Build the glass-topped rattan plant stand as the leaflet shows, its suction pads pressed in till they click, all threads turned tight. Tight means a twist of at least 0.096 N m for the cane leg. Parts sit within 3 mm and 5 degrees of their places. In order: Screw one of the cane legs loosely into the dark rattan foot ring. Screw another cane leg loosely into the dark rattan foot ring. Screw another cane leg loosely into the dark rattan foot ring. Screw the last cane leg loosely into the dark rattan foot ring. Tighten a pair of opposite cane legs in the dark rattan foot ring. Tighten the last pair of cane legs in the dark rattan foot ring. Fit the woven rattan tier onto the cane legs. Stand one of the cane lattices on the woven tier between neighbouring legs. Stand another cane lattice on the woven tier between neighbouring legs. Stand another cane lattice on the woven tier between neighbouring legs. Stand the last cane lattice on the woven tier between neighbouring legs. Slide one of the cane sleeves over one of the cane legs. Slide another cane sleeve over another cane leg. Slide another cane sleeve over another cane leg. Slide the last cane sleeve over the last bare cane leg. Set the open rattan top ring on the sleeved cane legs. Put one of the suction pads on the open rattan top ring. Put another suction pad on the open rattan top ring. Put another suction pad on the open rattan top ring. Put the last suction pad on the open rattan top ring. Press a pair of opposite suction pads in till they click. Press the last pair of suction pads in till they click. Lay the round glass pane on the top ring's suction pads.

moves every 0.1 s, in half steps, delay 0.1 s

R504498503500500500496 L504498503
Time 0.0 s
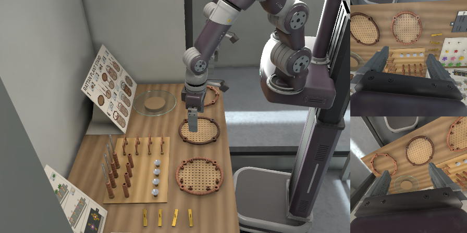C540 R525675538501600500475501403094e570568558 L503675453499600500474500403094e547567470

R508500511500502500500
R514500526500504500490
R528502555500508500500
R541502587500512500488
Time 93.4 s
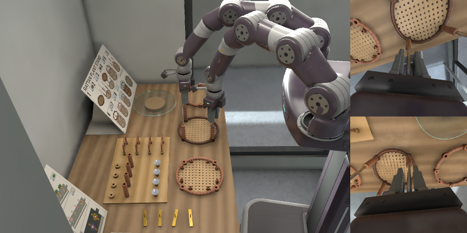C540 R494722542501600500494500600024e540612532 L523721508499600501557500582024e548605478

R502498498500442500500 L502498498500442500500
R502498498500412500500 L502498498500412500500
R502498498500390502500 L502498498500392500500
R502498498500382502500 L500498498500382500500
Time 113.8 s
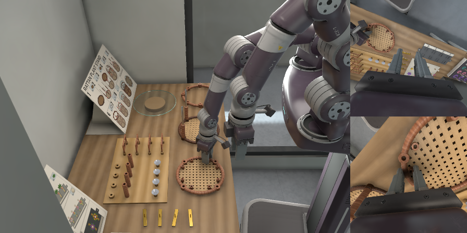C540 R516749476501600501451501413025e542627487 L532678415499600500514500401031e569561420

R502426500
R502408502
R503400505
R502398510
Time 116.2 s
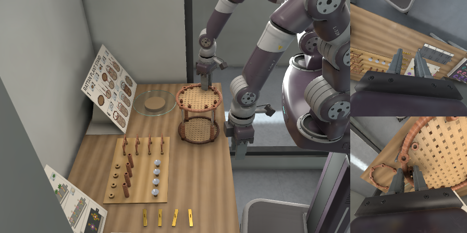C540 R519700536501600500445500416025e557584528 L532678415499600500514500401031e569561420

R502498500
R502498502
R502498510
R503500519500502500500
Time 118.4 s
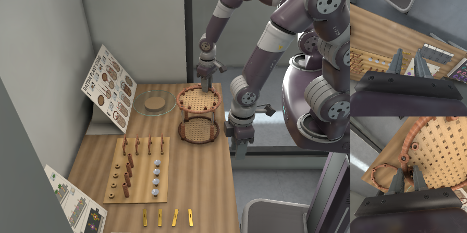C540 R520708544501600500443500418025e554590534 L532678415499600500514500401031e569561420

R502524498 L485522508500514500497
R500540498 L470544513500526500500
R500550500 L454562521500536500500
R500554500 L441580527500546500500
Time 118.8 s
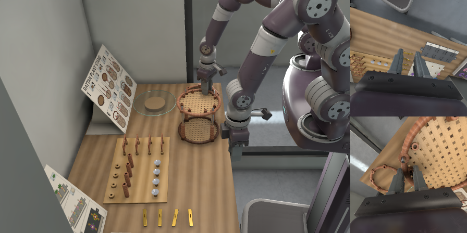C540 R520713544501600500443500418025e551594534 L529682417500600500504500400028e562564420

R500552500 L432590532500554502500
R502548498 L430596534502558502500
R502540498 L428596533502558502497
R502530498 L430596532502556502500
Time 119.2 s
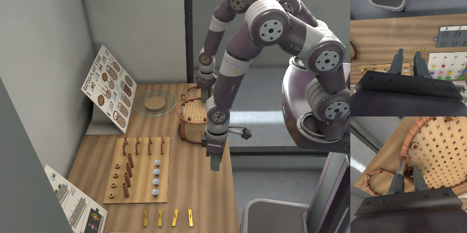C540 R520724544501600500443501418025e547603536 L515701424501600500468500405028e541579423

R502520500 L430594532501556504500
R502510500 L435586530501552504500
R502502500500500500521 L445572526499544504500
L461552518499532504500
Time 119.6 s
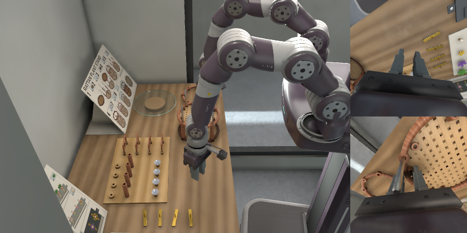C540 R520729544501600500443500418025e546607536 L499722431501600500432500427025e525602429

R502496498 L476530510500520502500
R504484499 L489512506502510502500
R502470498
R502446500
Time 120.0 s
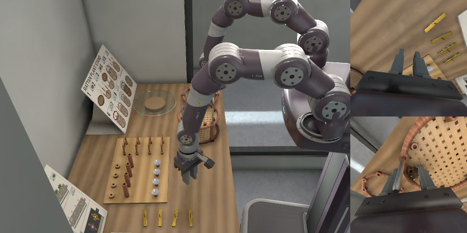C540 R520729544501600500443501418046e546606536 L495728433500600500423500436025e523607430

R502424500 L502498498
R502408500
R502402500500500500500
R502402500
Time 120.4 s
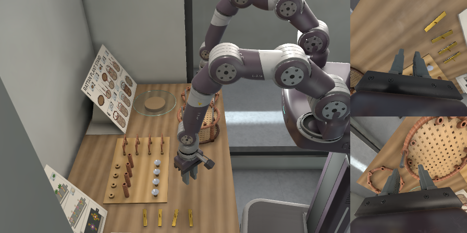C540 R519712544500600500443500418046e553591534 L495729433499600500423499437025e523607430

R502408500
R504432499
R502454500
R502478500
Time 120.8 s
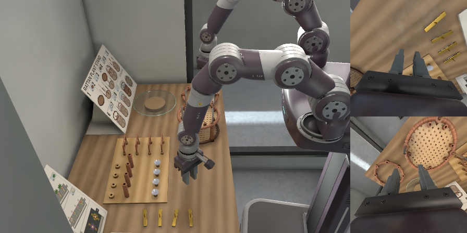C540 R520696544500600500443500418046e559582532 L495729433499600500423499437025e523607430

hold
hold
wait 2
L502498498
hold
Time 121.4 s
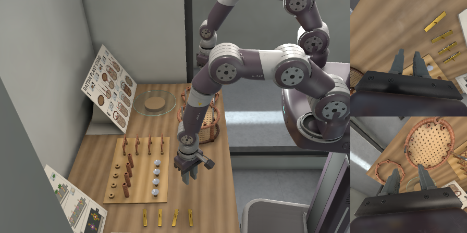C540 R520694544501600500443500418046e560581532 L495729433499600500423499437025e523607430

L502498498
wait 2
B501501497
B502504489
B504509477
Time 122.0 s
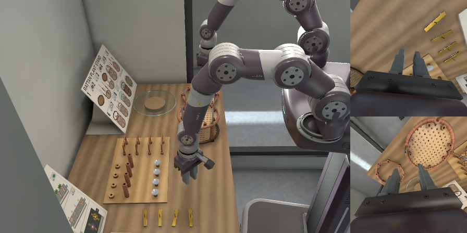C540 R520694545501600500442500419046e561581532 L494728434499600500422499438025e522607431

R500498498 B507514464
B510519452
B512523441
B513526433
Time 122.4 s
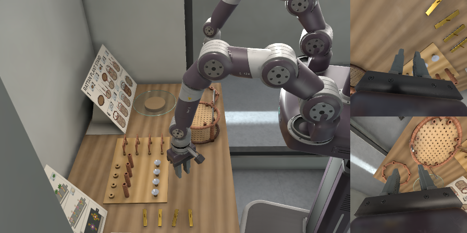C540 R526694551501600500432500427046e564581533 L486728444499600500415499448025e513607437

B515528426
B516529422
B517530420
B516530420
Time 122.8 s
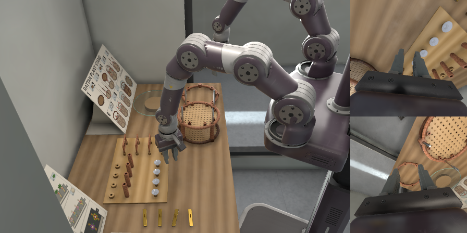C540 R537694559501600500418500443046e571581533 L475729463499600500405499468025e500607451

B516530420
B515528425
B514526432
B512522441
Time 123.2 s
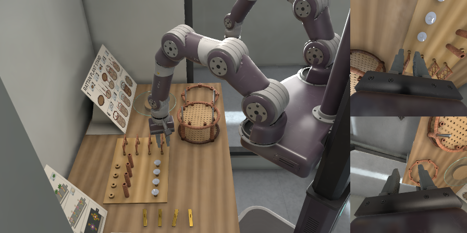C540 R549694564501600500408500461046e576581532 L469729482499600500401500487025e492607464

B510519450
B507515462
B505510474
B503505487
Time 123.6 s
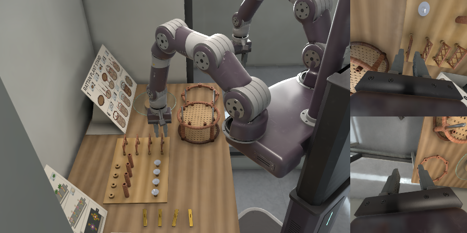C540 R557694566501600500404500473046e581580530 L467729496500600500400500500025e487607475

hold
hold
hold
hold
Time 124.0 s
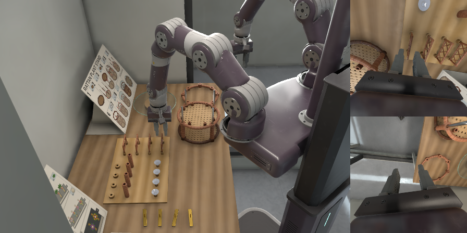C540 R558694566500600500403500474046e581580530 L467728497499600501400499502025e487607477

hold
L499510496
L497524491
L497540491500498500500
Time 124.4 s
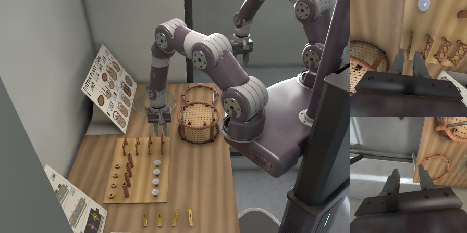C540 R558694566501600500403500474046e581581530 L467730497500600500400500502025e486608477

L499550496
L500554498
L500552498
L500540498
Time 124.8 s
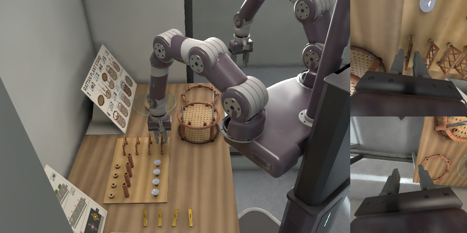C540 R558694566500600500403500474046e581580530 L466742496500600500400500501025e484619479

L502528498
L502512500
L502504498500500502474
hold
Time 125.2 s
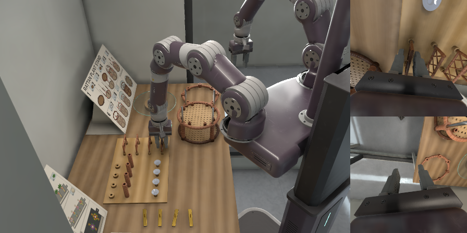C540 R558694566501600500403500474046e581580530 L466746496500600500400500501023e483623479

hold
hold
L500494500
L500480500
L502462498
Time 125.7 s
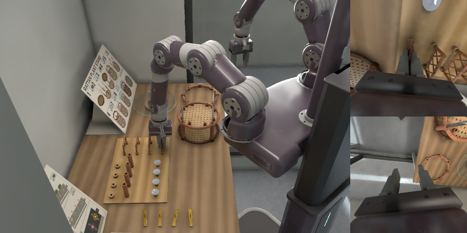C540 R558694566501600500403500474046e581581530 L466745496499600500400499501008e484622479

L502434498
L502410498
L502396498
L502392500
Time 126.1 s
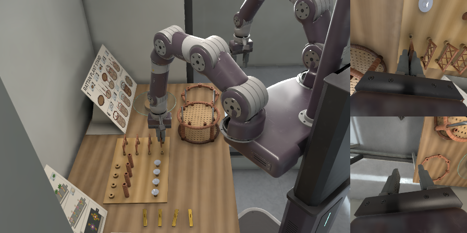C540 R558694566501600500403500474046e581580530 L466731496498600501400498501008e487606476

L509392505
L520392515498502498500
L539398534498504498500
L558410554500504498500
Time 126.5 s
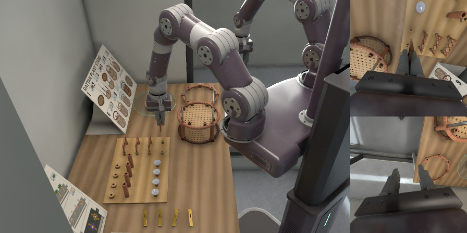C540 R558694566501600500403500474046e581581530 L469709499498600501400498502008e495589473

L582432572500506498500
L601454581500508498500
L616466577500508498500
L625470566500508498500
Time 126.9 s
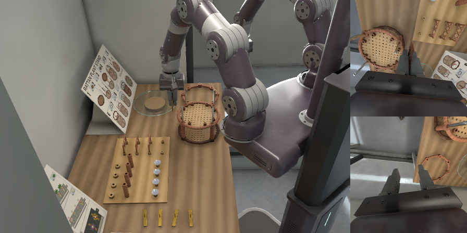C540 R558694566501600500403500474046e581581530 L484697511498600501400498505008e506583476

L634474547500508498500
L636482533500508498500
L620512523501506496500
L597548515501504496500
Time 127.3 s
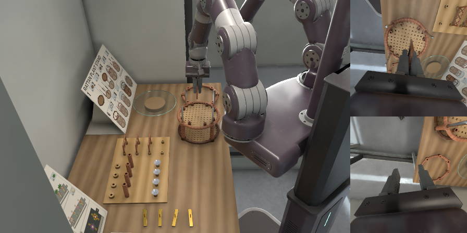C540 R558694566501600500403500474046e581581530 L511692522498600500401498510008e523580479

L565580510
L536592506502502498500
L516578500502502498500
L507552497
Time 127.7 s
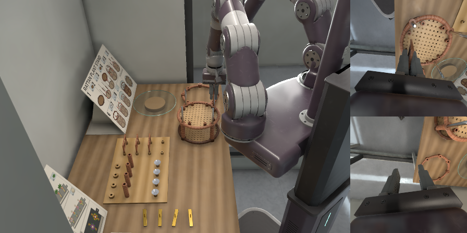C540 R558694566500600500403500474046e581581530 L525706524499600500401499512008e530589488

L503526496
hold
hold
hold
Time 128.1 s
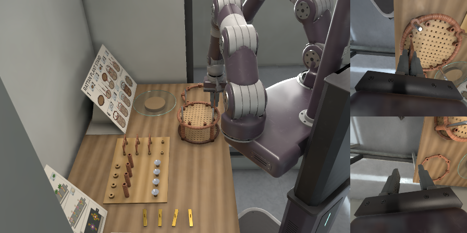C540 R558694566500600500403500474046e581581530 L526713524500600501401500513008e530594491

L498512498
L499524496
L501532496500500502500
L500530498500500502500
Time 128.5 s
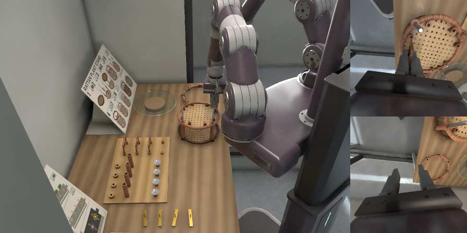C540 R558694566500600500403500474046e581581530 L526716524500600500401500513008e529596492

L501528496
L500520498
L501512496
hold
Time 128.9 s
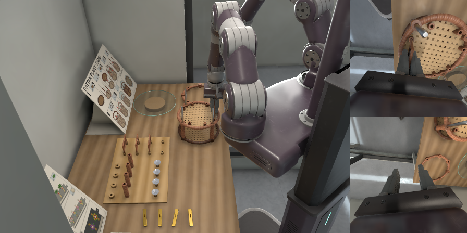C540 R558694566500600500403500474046e581581530 L526722524499600500401499513008e529601494

hold
hold
L498508498
L498516498
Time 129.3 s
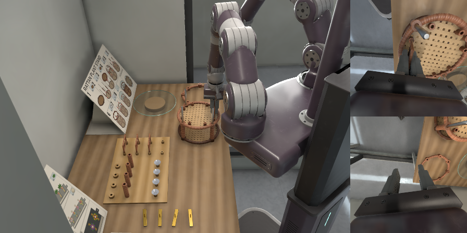C540 R558694566500600500403500474046e581581530 L526722524499600500401499513008e529602494

L500512498
L500504498500500500515
hold
L500498498
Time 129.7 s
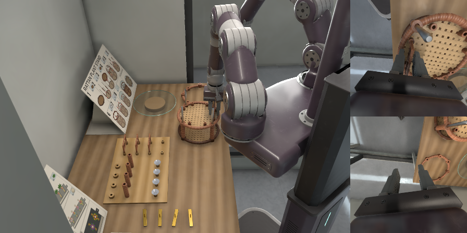C540 R558694566500600500403500474046e581581530 L526725524499600500401499513023e529604495

hold
L500496498
L500484498
L500466498
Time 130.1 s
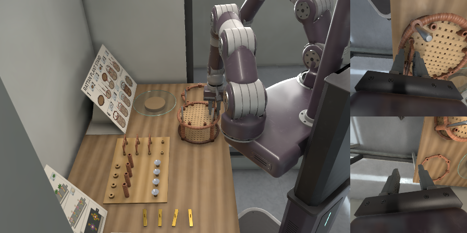C540 R558694566500600500403500474046e581581530 L526724524499600500401499513023e529603495

L498438498
L494418497
L478416499
L457430501500498500500
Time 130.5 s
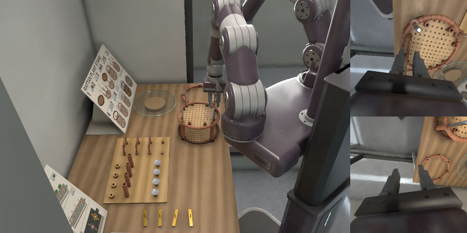C540 R558694566500600499403500474046e581581530 L525711524499600500401499513023e529595491

L424468506
L397504508498496500500
L380532505500494500500
L375542499500494500500
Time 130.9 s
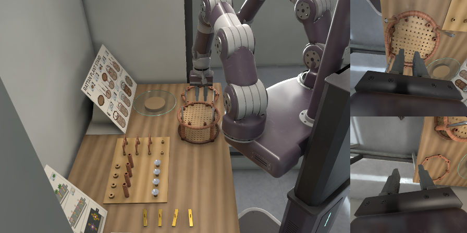C540 R558694566500600500403500474046e581581530 L505708526500600500401500510023e517593488

L377548483500494502500
L382548467502494502500
L387550448502494502500
L393550435
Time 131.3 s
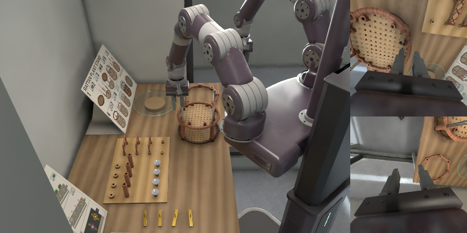C540 R558694566500600500403500474046e581580530 L480718521500600500400500506023e500603487

L401550424502496502500
L407546419502494502500
L418542414500494502500
L429538420500496502500
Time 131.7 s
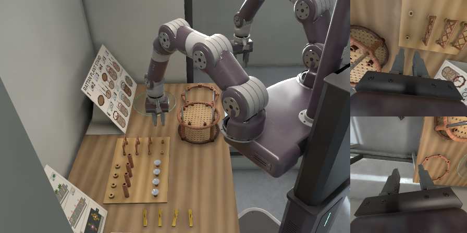C540 R558694566500600500403500474046e581580530 L461728505500600500400500503023e486611479

L449528437
L468518461500498502500
L487508482
L497500493
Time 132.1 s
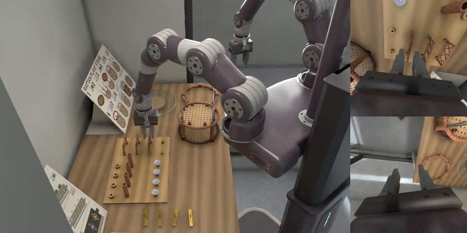C540 R558694566501600500403500474046e581580530 L452732496500600500400500501023e480615474

hold
hold
L502514498
L502532498500500502500
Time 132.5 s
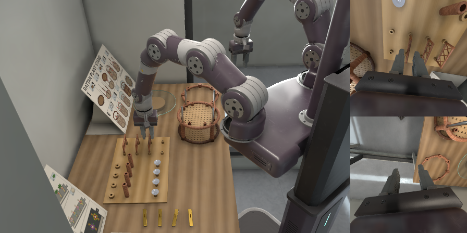C540 R558694566501600500403500474046e581580530 L452732496500600500400500501023e480615473

L502548500
L500554500
L500548498
L500532498
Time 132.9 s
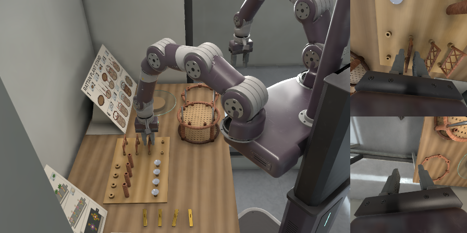C540 R558694566500600500403500474046e581580530 L452743496499600500400499501023e479623475

L502514498
L502504498502500502476
hold
hold
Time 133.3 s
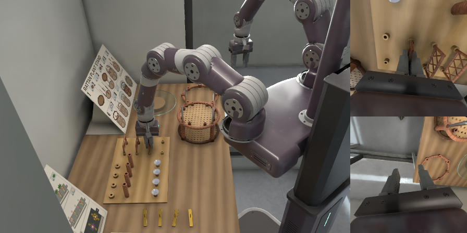C540 R558694566501600500403500474046e581580530 L452746496498600500400498501009e478627475

hold
L500496500
L500482500
L502462502500498500500
L510434512500490498500
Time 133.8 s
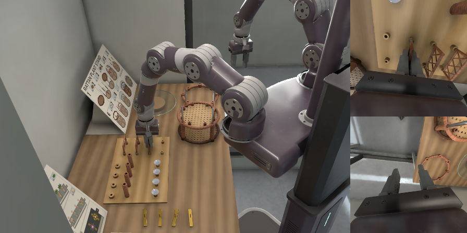C540 R558694566501600500403500474046e581581530 L452744496498600500400498501008e478626475

L524414528500480498500
L544412557498464500500
L560420582498446500500
L570426594500438498500
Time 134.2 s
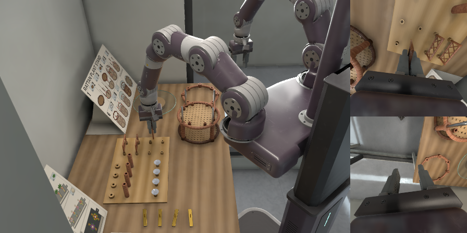C540 R558694566501600500403501474046e581581530 L460726507498600500403498476008e487610479

L576426595502436498500
L583426588500434498500
L589426581500432498500
L596426574502432498500
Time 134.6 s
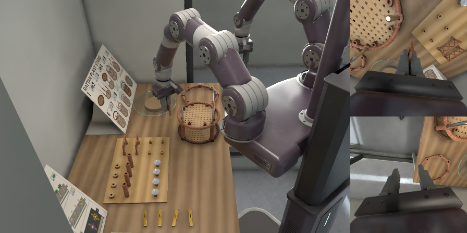C540 R558694566501600500403500474046e581580530 L477711526498600500425499434008e501601486

L601426566502434498500
L606428559500434498500
L607430553500436498500
L596444543500444498500
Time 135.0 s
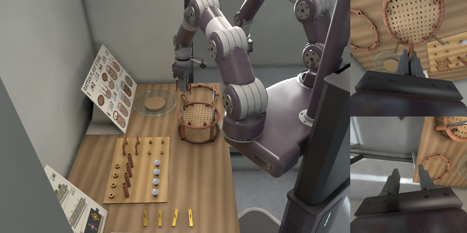C540 R558694566501600500403500474046e581580530 L495698537498600500457500410008e512594488

L580466535500454498500
L553510522500468498500
L530550513500482498500
L514580504
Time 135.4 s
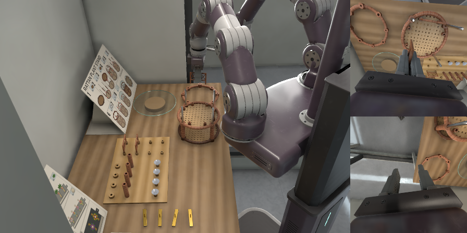C540 R558694566500600500403500474046e581581530 L510695544499600500485500401008e522592490

L504590499502498498500
L501574496
L499550496
L499524496
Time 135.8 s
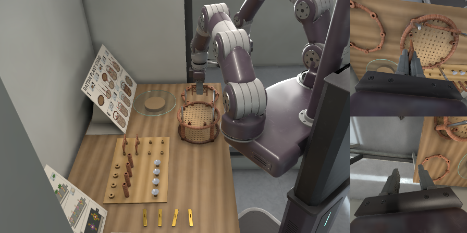C540 R558694566500600500403500474046e581580530 L511712544500600500487500401008e521605496

hold
L500500498
hold
L500500498
L500510498
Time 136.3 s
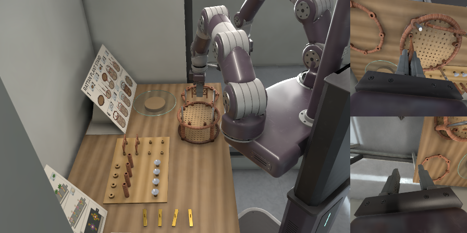C540 R558694566500600500403500474046e581580530 L511713544500600501487500401008e521606496

L501522496
L501530496
L500530498
L500528498
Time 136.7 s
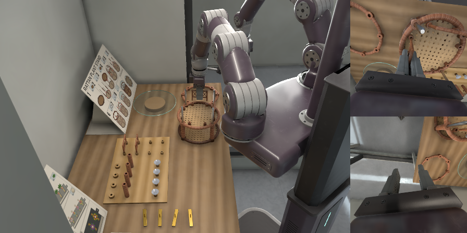C540 R558694566500600500403500474046e581580530 L511719544500600500487500401008e521610498

L500522498
hold
hold
L501498496
